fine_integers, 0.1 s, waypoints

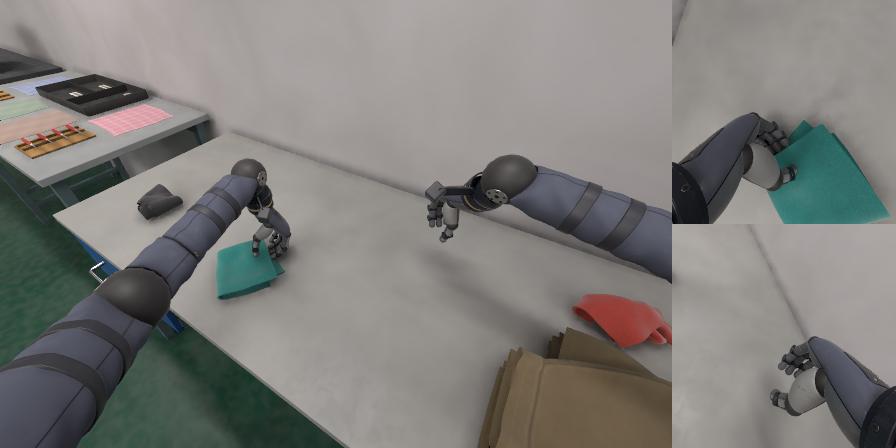R 602 -227 953, 0 0 -100, 99 14 0, 32, tips 15 24 124, 21 70 125, 4 70 125, -13 71 122, -28 73 109. L 640 181 834, -21 45 -87, -35 79 50, 29, tips 15 -25 124, 21 -69 125, 4 -69 125, -12 -69 121, -27 -72 109. Base. Head 0 42. Camera 134 0 1389, 74 0 -67, 0 -100 0
60203,-22718,95274,-20565,-23726,4,3176,1504,2351,12398,2086,7041,12544,407,7013,12544,-1258,7079,12156,-2761,7256,10900,63998,18131,83360,6132,-28669,-7603,2890,1520,-2490,12407,2070,-6908,12533,363,-6852,12531,-1242,-6943,12141,-2726,-7188,10911,0,0,0,-5,7315

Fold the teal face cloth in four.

60248,-22672,95283,-20566,-23727,7,3187,1509,2373,12421,2105,6970,12534,410,6981,12560,-1254,7037,12155,-2746,7187,10897,64012,18127,83373,6192,-28732,-7729,2316,1520,-2890,12407,2070,-6408,12533,363,-6352,12531,-1242,-6443,12141,-2726,-6689,10911,-1,0,11,-12,7321
